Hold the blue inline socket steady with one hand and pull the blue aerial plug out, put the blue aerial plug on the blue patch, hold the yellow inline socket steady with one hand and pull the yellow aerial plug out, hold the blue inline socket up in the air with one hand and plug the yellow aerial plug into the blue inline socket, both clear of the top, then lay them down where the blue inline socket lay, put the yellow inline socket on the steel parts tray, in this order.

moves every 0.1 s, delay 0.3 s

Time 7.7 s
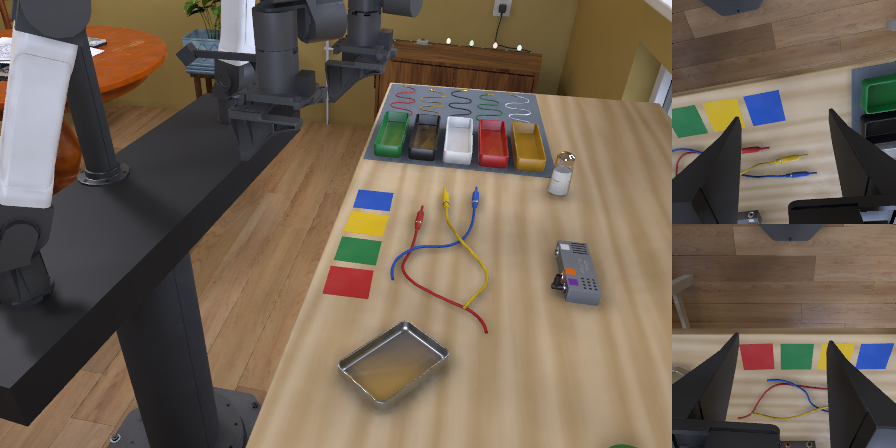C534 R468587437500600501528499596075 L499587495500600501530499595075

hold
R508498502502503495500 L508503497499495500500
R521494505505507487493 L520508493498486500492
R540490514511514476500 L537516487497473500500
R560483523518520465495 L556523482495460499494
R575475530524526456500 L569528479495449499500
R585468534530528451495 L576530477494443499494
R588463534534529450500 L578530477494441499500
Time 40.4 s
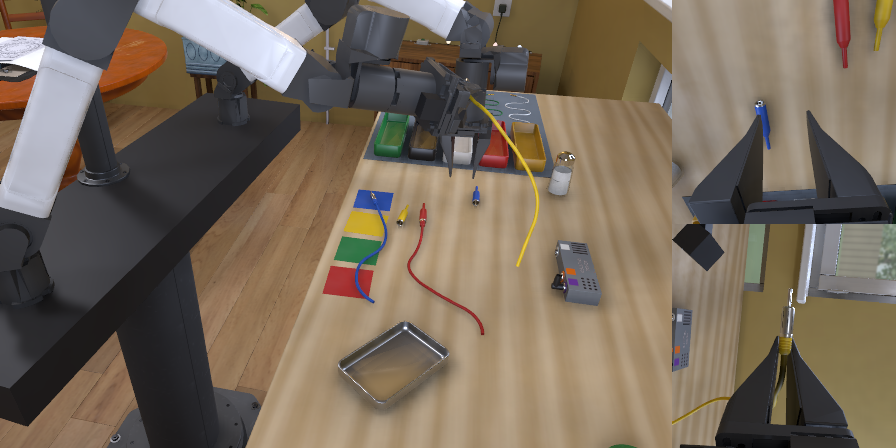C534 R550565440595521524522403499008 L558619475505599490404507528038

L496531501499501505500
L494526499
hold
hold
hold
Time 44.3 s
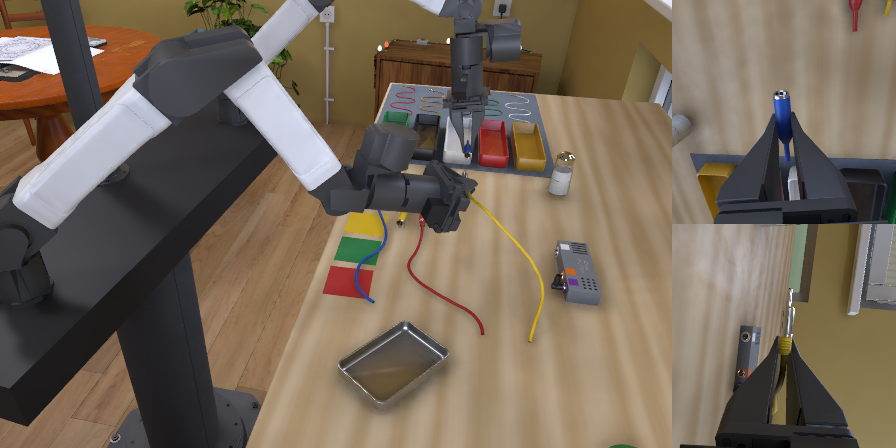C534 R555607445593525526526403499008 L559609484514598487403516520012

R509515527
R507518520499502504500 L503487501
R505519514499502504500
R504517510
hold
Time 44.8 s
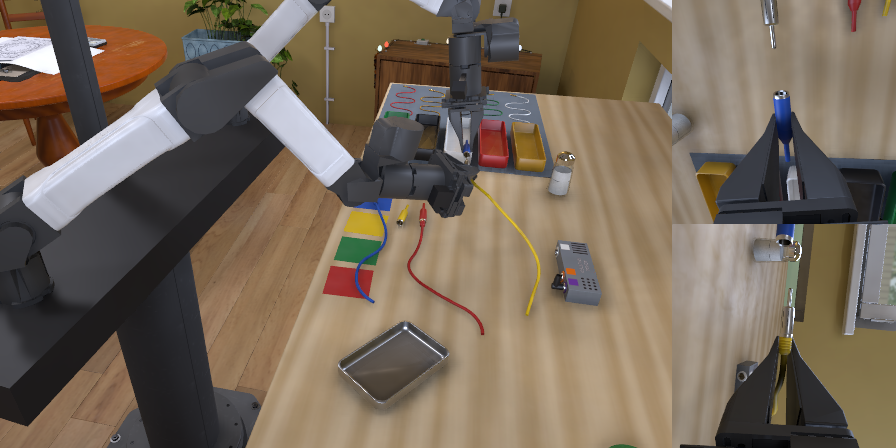C534 R560608460594521527522403499008 L559609484515598487403517520012

R502514503
hold
hold
R500505501500501501500 L502492496499499498500
R500498501500500500500 L502496491
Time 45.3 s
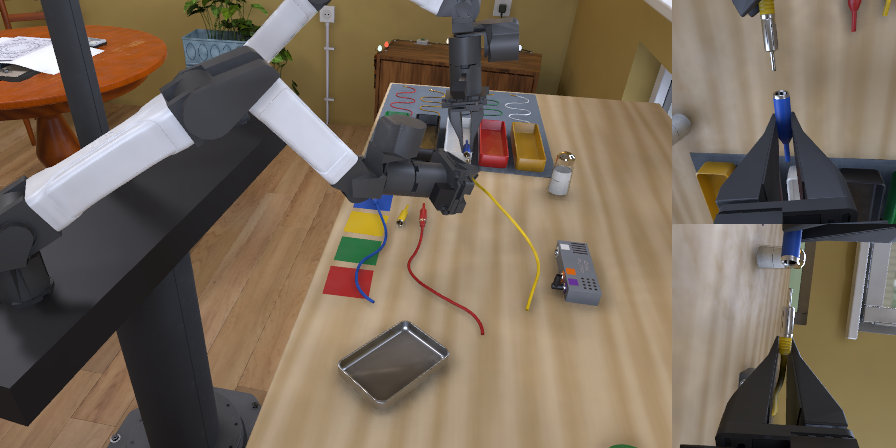C534 R561609463594523527524403499008 L559609484515598487403517520012

R500497501500500499500 L502497489
L503497489499498498500
L503497489
L503497490
hold
hold
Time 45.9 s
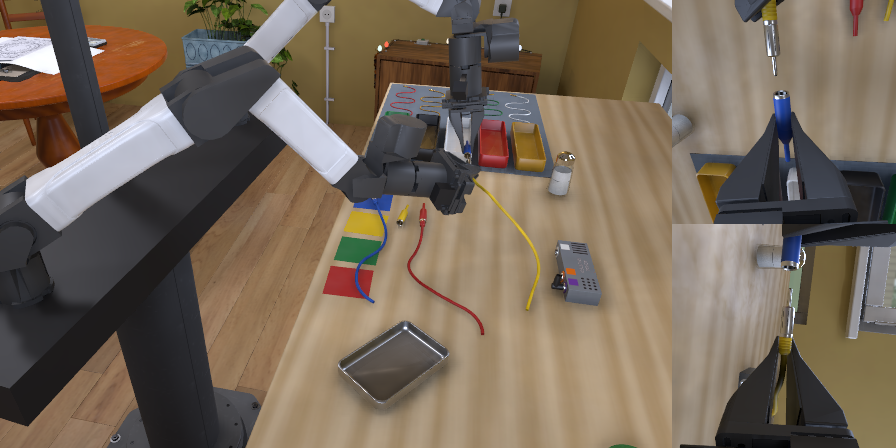C534 R561609463594522526524403499008 L559609482515598487403517519012

L505497497499499498500
hold
R500498501500500500500
R499501501500500501500 L506497497
R499503501499500502500 L506496496499499497500
L506496494499500497500
L505496491499501496500
R500498501500500499500 L504496488
R501492502501500497500 L503496485499502496500
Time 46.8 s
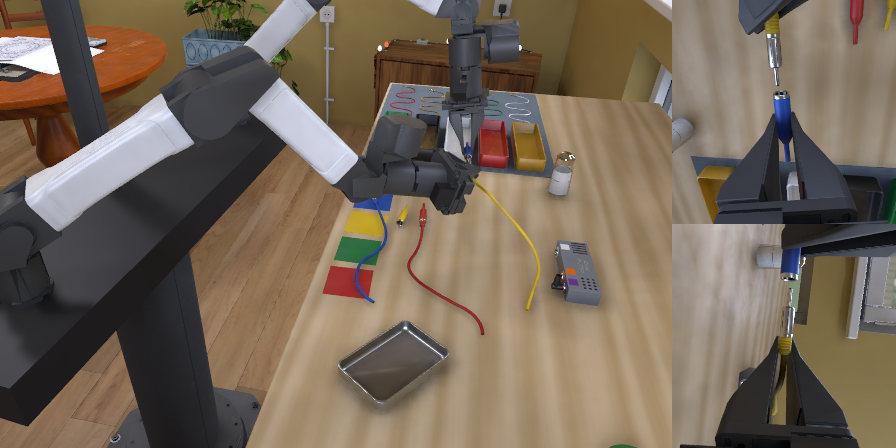C534 R561609463594522527524403499008 L559609480515598487403517518012

R501491502 L502496484499502497500
R501491503 L501496484499502497500
R497489510502497497500 L500494482497503498500
R494487516502495496500 L500493480495503498500
R493488518 L501493482
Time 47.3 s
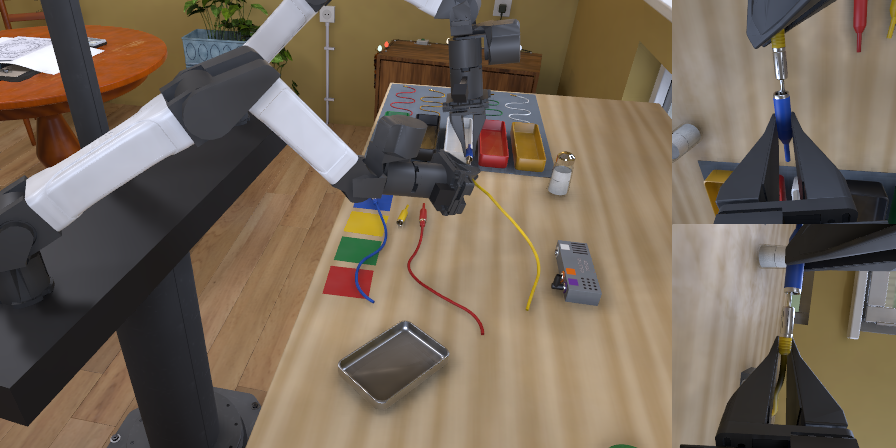C534 R561609463594523526524403499008 L559609477517598486404519520012

hold
R493488517502495497500 L501493483
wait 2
R478483546504485496500 L490488459487508501500
R461478575506475496500 L478482435479513504500
R442471601508465495500 L465473412471518506500
R424465624509456493500 L454465391464522508500
R412461636510451492500 L446458378459525508500
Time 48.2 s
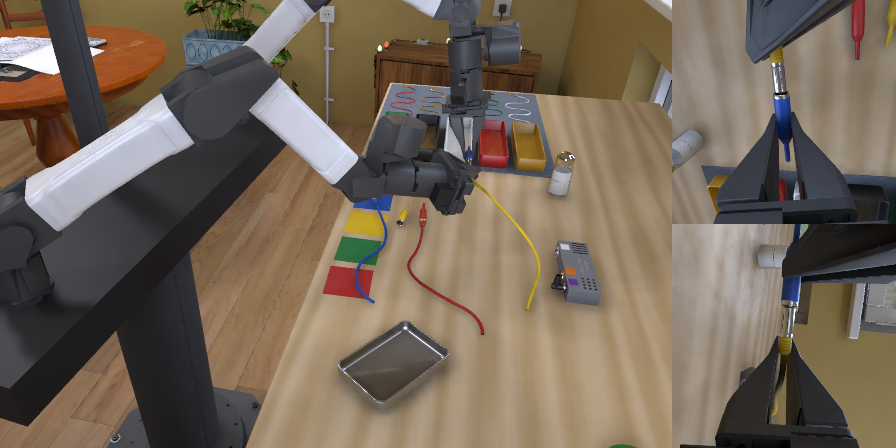C534 R561609463594523527524403499008 L558609475517598485404520522012

R403457647511446492500 L439453367455528509500
R401457647511446492500 L438451363455529508500
L438451363455529507500
L441451369
R410460633510450492500 L445453376457526506500
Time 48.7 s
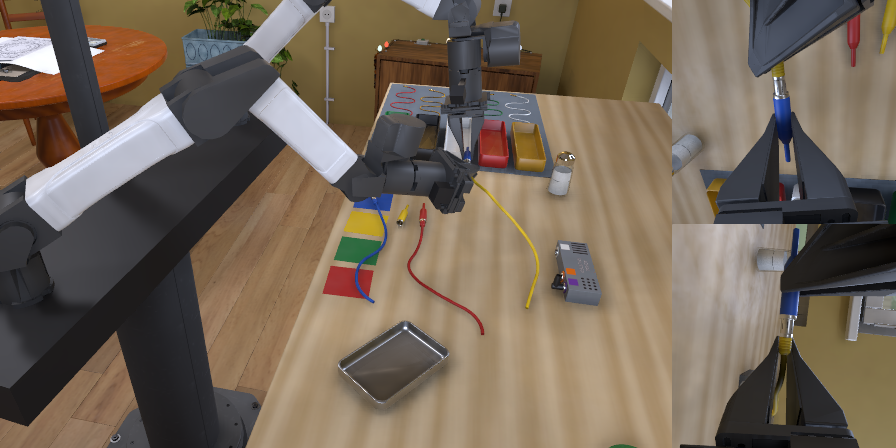C534 R559608467593522530523403499008 L556608471515597483404519523012

R440471596507464494500 L464467406469519504500
R472484552504481497500 L485483443483510500500
R498496502500497499500 L501495485496502498500
R518507460497511501500 L513504521508495496500
R520508453497513502500 L514506527510494496500
R519508456497513502500 L513506527510494496500
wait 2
R507504482499505501500 L505502512505498499500
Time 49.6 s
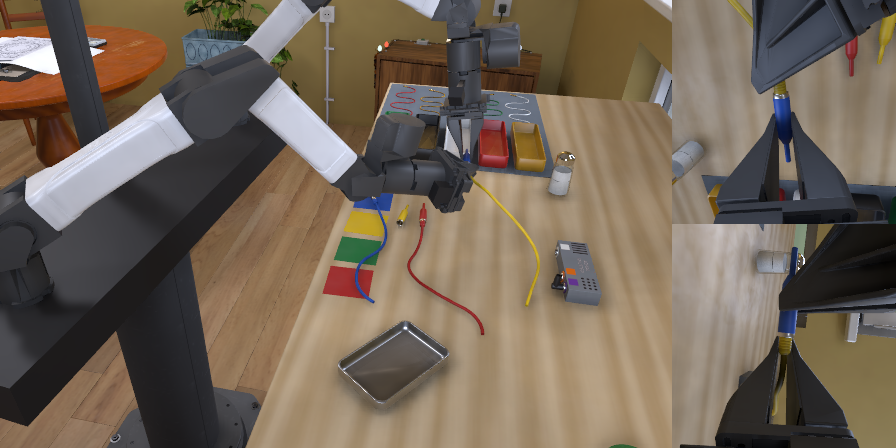C534 R560609464593522528523403499008 L557609471515597484404519522012

R502501496500501500518 L501499504501500500500
R500500499500500500500 L500499502500500500500
L500498501
hold
R498498500500500500488
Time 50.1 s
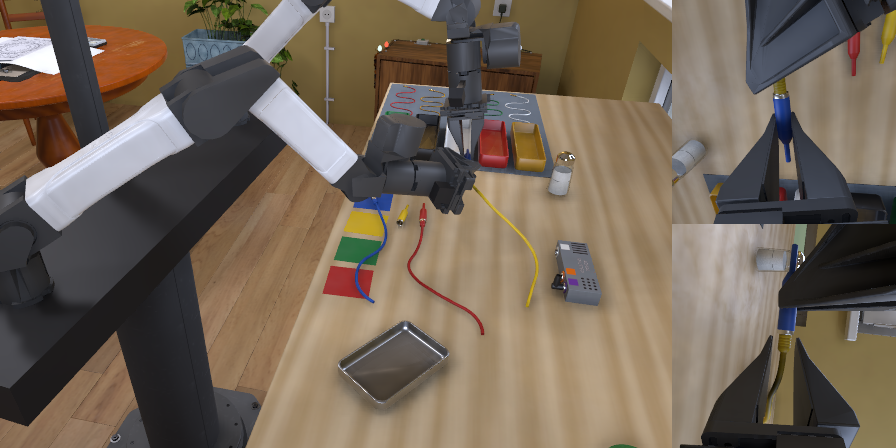C534 R561609462594522526523403499026 L557609472516598485404519521012

R491487501501500497500
R481473500503501495518
R465462495504501493500
R453451489501500492516
R448463486485490494500
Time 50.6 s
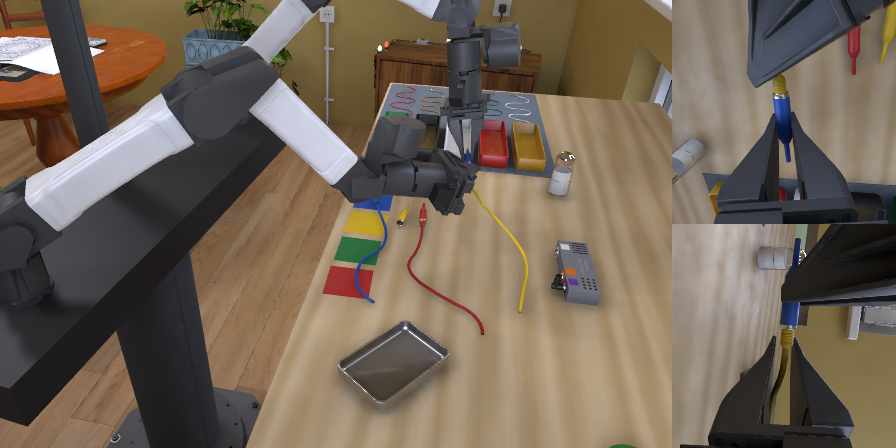C534 R560610463594523527524403499014 L557609472516598485404519521012

R450483483465479498500
R463494484447468499500
R471503488436461500500 L502501501500500500500
R474509487433457501500 L504512505501501502500
R474512489435453501500 L507525509503502505500
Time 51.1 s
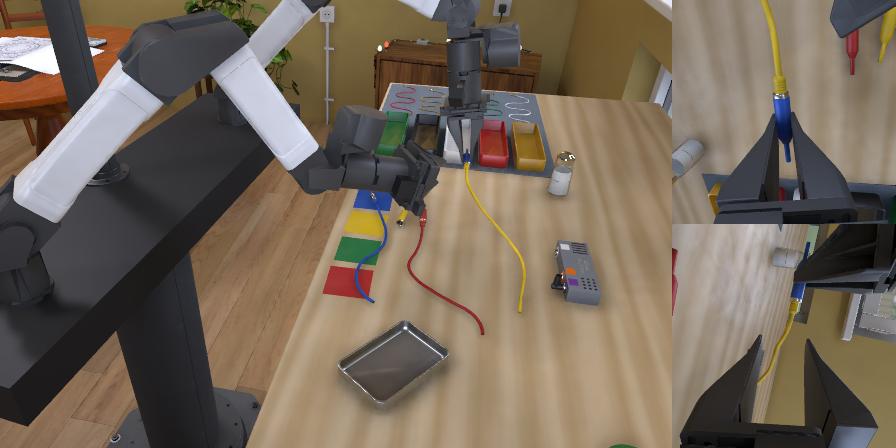C534 R543606458591528530524404515037 L557609472516598485404519521012

R469523493439449502500 L511538516505503508500
R464534494443445504500 L513550522506503511500
R463535494447443503500 L511554525507503512500
R465535494451441502500 L508551524506503511500
R465537495455438501500 L506543518
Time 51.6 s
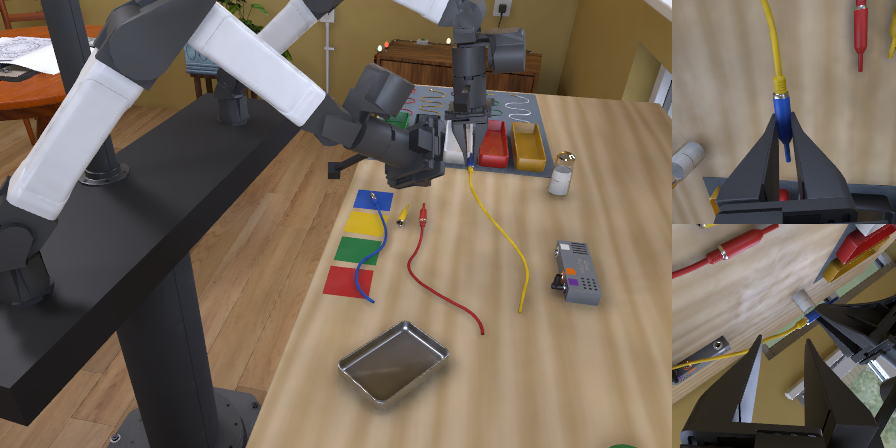C534 R537607455576551540500439579037 L560613473514598486404517523012

R463537496459436501500 L505535512
R465534498464436500500 L502530507502502504500
R469529499470437498500 L501528504
R474526501476442497500 L499525503502501502500
R480525503482449497500 L499522503
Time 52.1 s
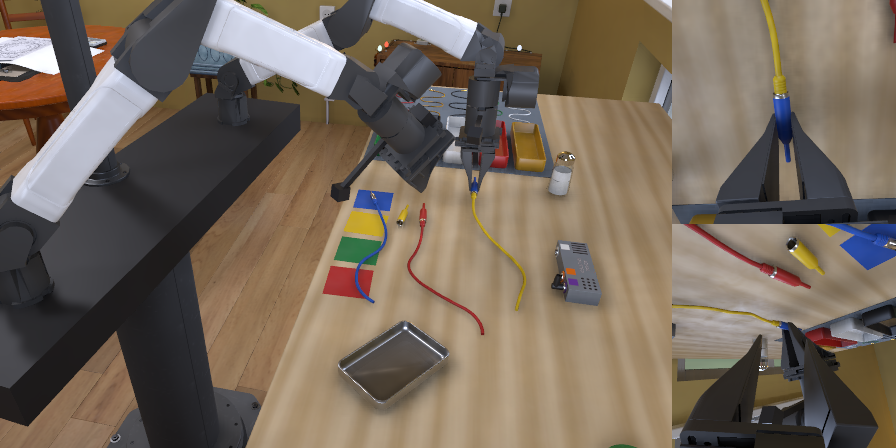C534 R532611455552571547445486582037 L564629479504599490403507525012

R487527506488462498500 L500519503
R494528509493474499500 L500519503501500501516
R498527510498486500500
R500524511501494501500
R500517510502498501500 L497519504
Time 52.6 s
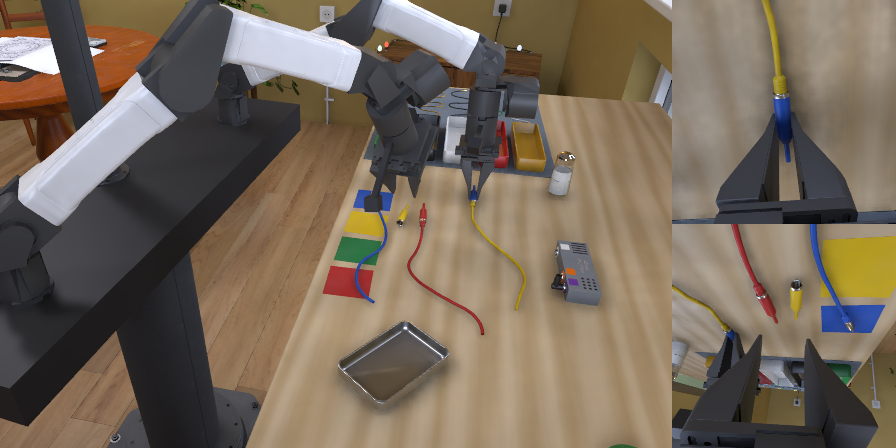C534 R528616456529581551409507541037 L565633479504599491403506525012

hold
hold
R502506508
hold
hold
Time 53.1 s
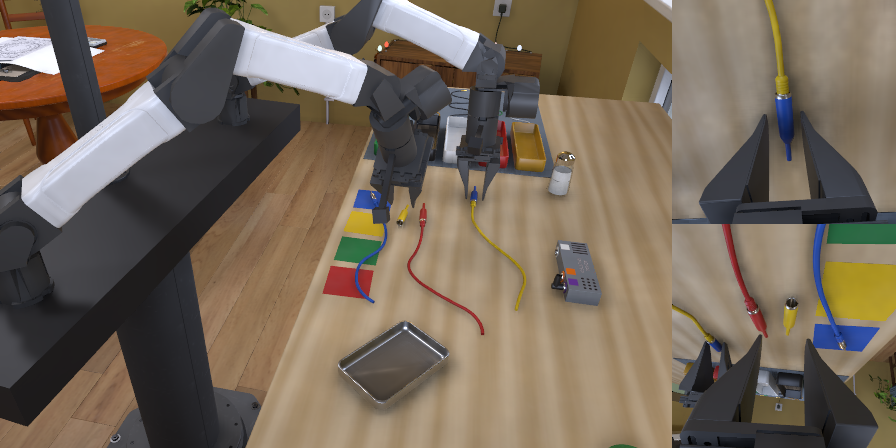C534 R528622457526582552407507535037 L565633479504599490403506525028

R503512509501498499500 L499490503501500500500
R505518511500497497500 L500463504500500498504
R506526514500496496500 L495445511500501499500
R507532517500495496500 L490431520499501500503
R505533516500495496500 L493423530498502497500
R504531514500496497494 L497427538497502494500
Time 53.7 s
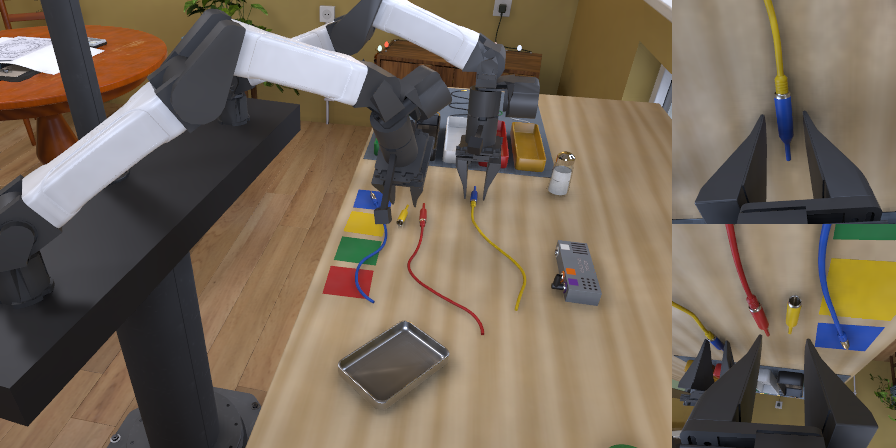C534 R529622458526581552406508534037 L564632480503600491403505525032

R503525510500498498500 L495442540
R503519508501500499492 L489461536498501499503
R503517507 L488477526
R502517506501500499496 L488485516
R502520507
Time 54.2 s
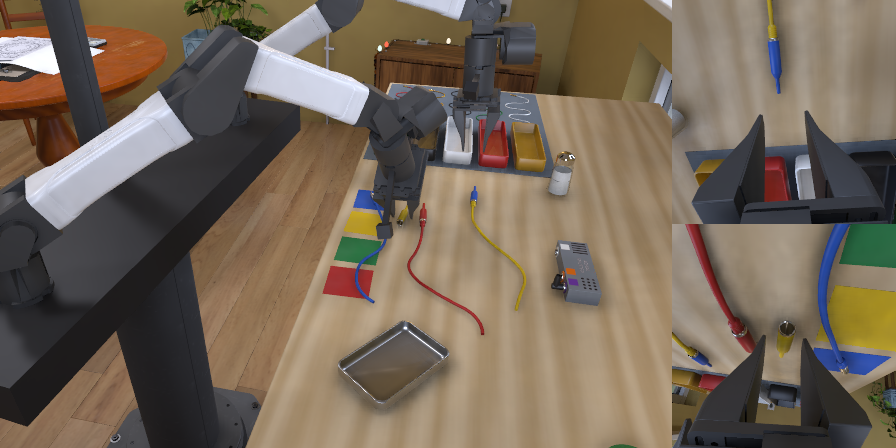C534 R529631462526581553405510531024 L564610491508599490404510525038

R502522507501500499480
L495487499498501499500
R500522505
hold
hold
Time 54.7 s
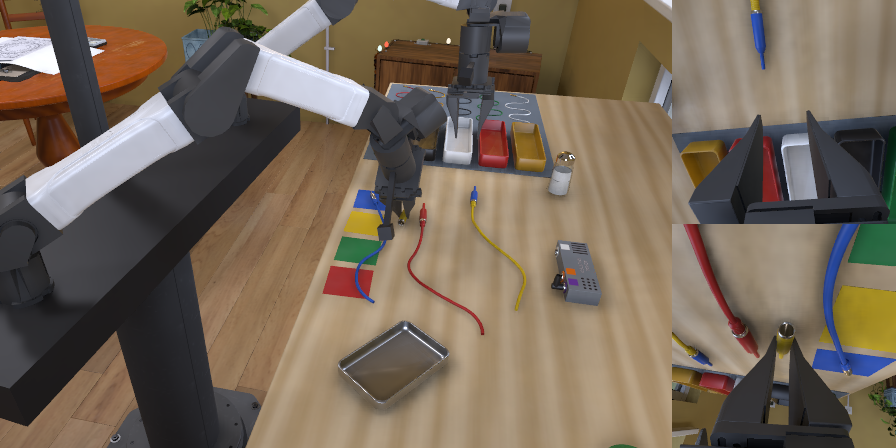C534 R530632463527580554406511531012 L562609497505599490404507525038

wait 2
R498492504500500501500
R499464504500500500500
R497442495
R496428483500500500500
R498430462501500497500
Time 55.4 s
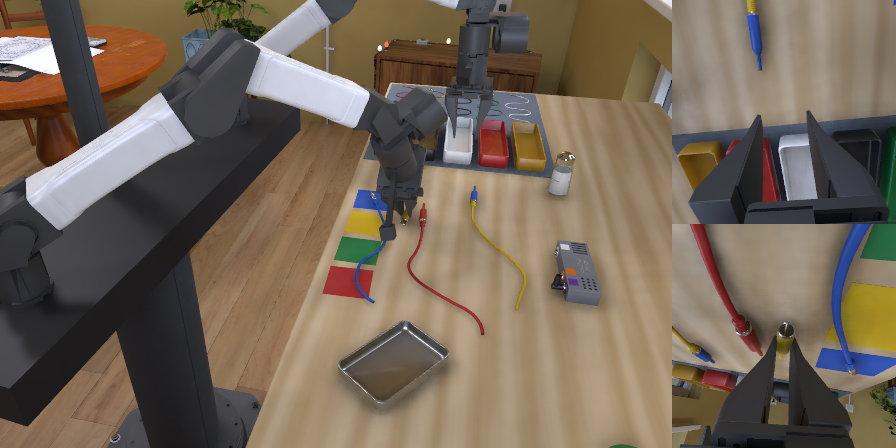C534 R531631464528579555406512532012 L561609497504599490403506525038

R501440443501500494500
R499460422501501494500
R495482409500502497500
R491495408499502499500
R487498413500500499500
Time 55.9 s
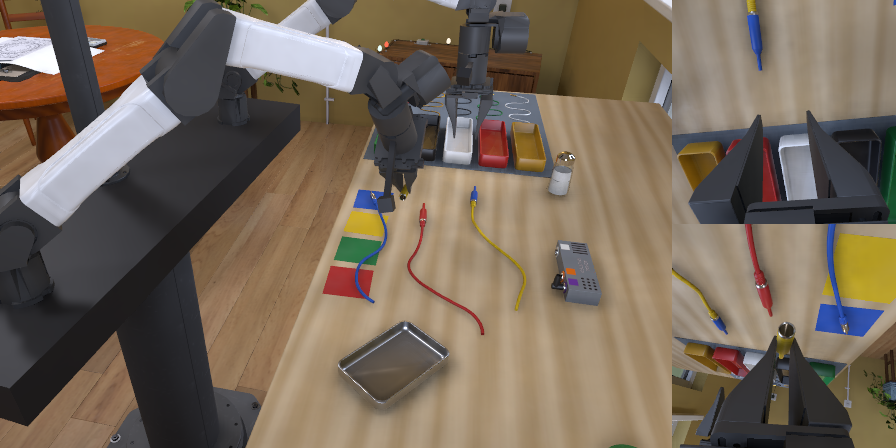C534 R529614455529579554406512532012 L561609497504599490403507525038

R484493420501499499500
R483486421502499499500
R484482423503499498500
R481483423504499498500
R479488424504500499500
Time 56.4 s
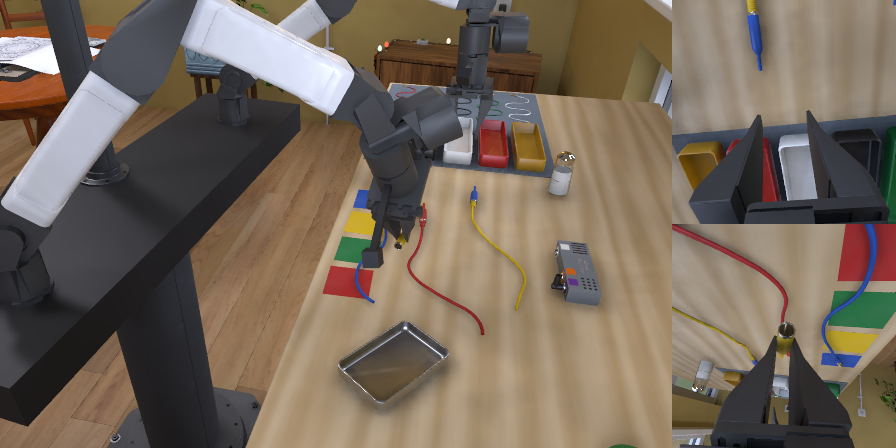C534 R524616418529582549408509539012 L561609497504599490403507525038

R478493427504500500500
R484502434504500500500
R490511443504500500500
R493522460504500499500
R495533477503500500500
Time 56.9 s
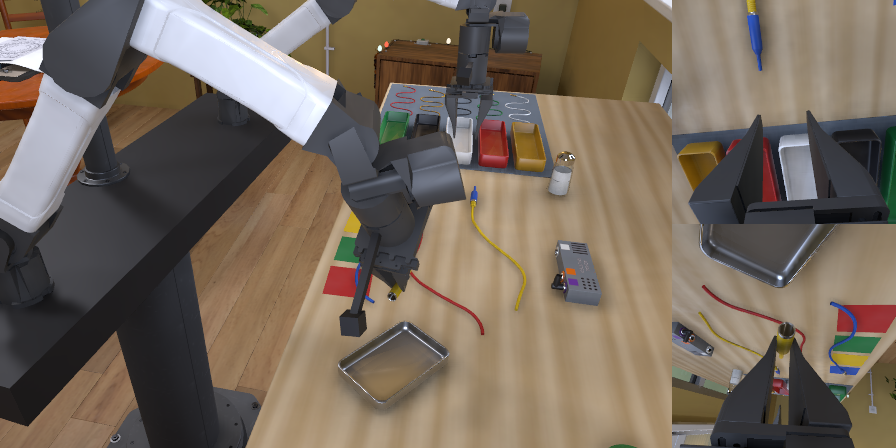C534 R519614387532581549411508545012 L561609497504599490403507525038

R495538493503499501500
R494535503503498502500
R495526505
R499516504
R501509503502499499500
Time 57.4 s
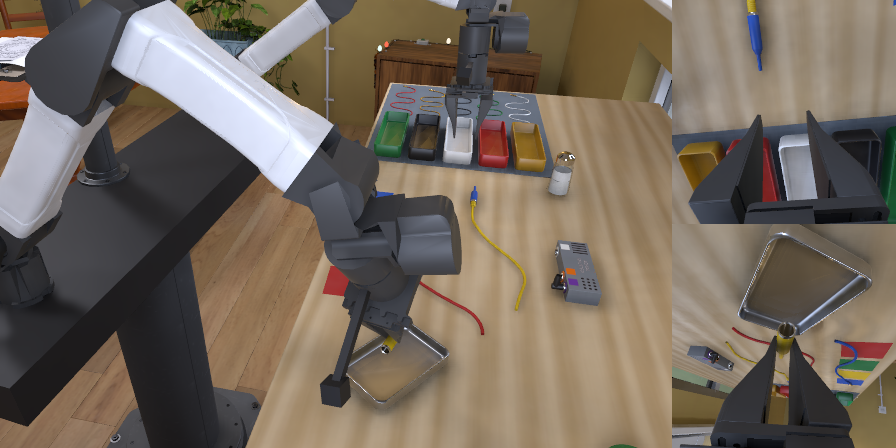C534 R516620372534580549413508548012 L561609497504599490403507525038

R501508503
R500509503
R501515503
R502522503503500501500
R502527503
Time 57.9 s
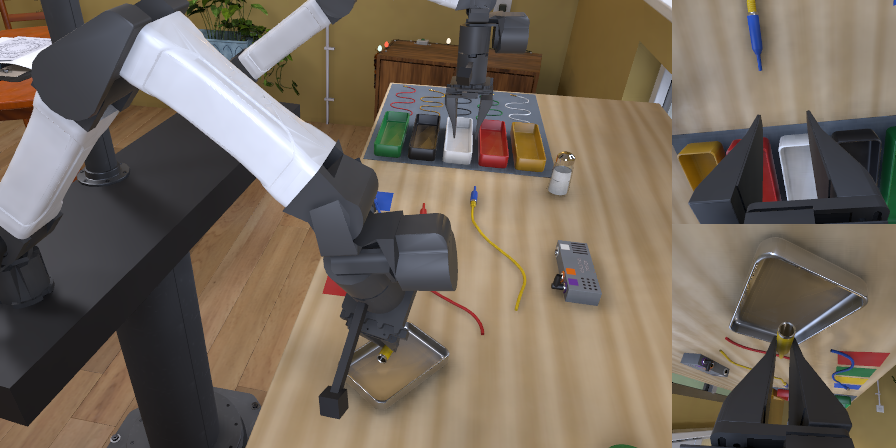C534 R516623372534580550412507548012 L561609497504599490403507525038

R501529503
R501525503
R501520504
R501517506
R500517507503500501514
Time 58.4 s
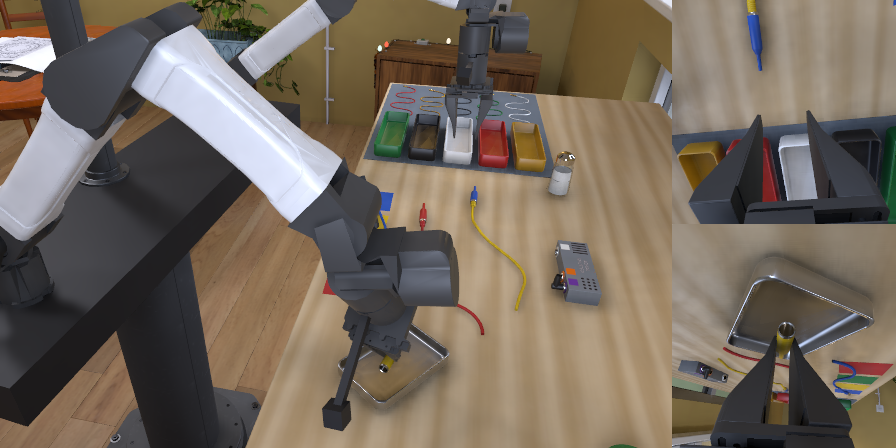C534 R517628372533580551412506548012 L561609497504599490403507525038

R499516508
hold
hold
hold
hold
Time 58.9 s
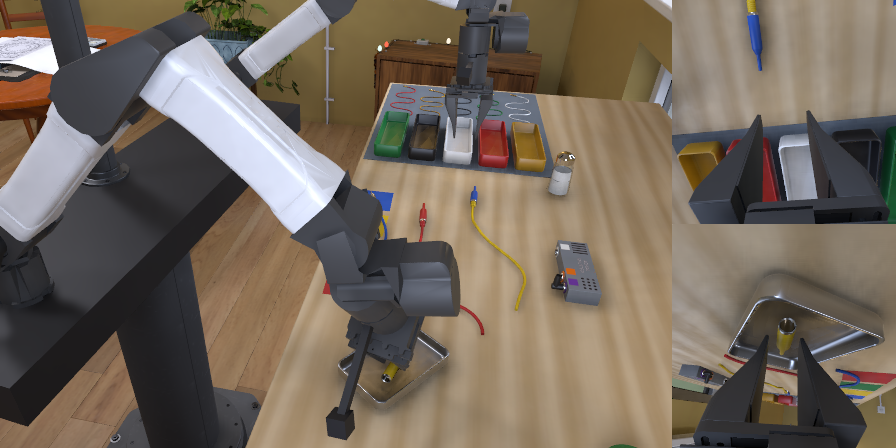C534 R518631373534579551413507548026 L561609497504599490403507525038

R497510506502499502500
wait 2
R497489500501499500500
R497468495501499499505
R491451491
R487435488501498499504
R489425484
R490427483500499496500
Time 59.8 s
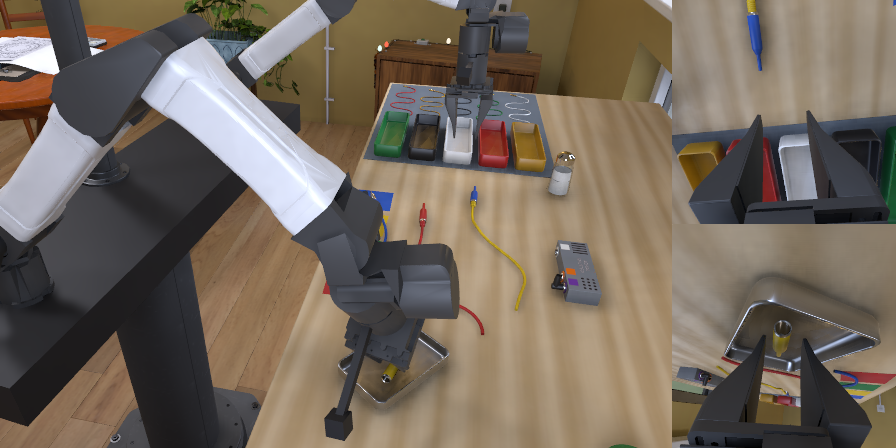C534 R516631372533579551412505548031 L561609497504599490403507525038

R490439487500499497500
R489454492501499498503
R491467496501499499500
R495474497501499498500
R499478497500499497500
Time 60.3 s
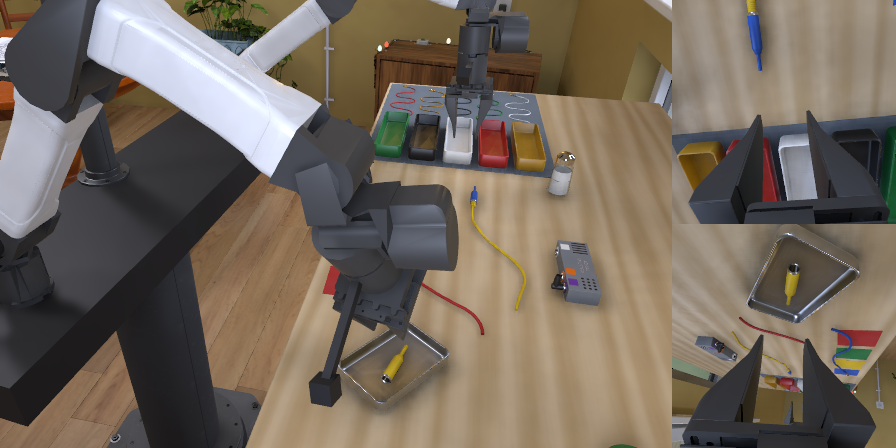C534 R514609366536579550413509548037 L561608497504599490403507525038

hold
R503481498
hold
hold
hold
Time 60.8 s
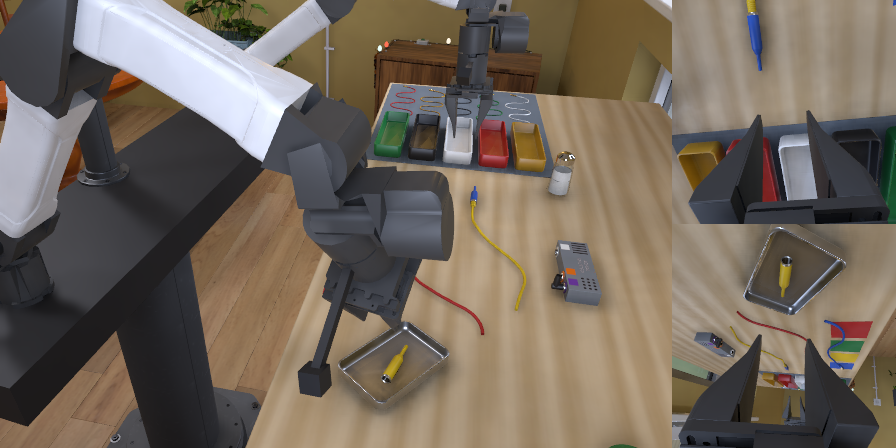C534 R512606365534579550412507548038 L561608497504599490403507525038

hold
hold
hold
hold
hold
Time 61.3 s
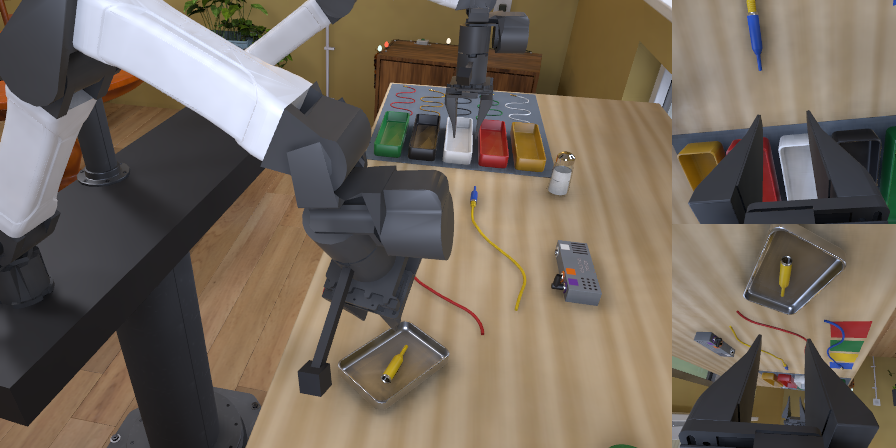C534 R512606365534579550412507548038 L561608497504599490403507525038

hold
hold
hold
hold
hold
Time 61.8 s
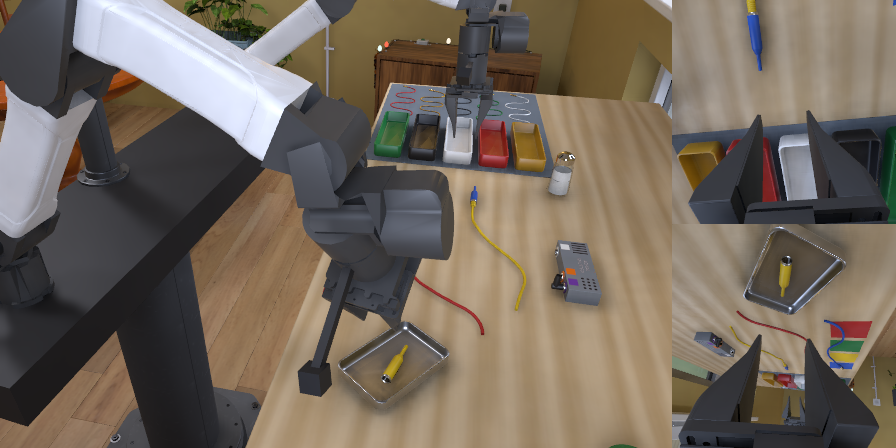C534 R512606365534579550412507548038 L561608497504599490403507525038

done
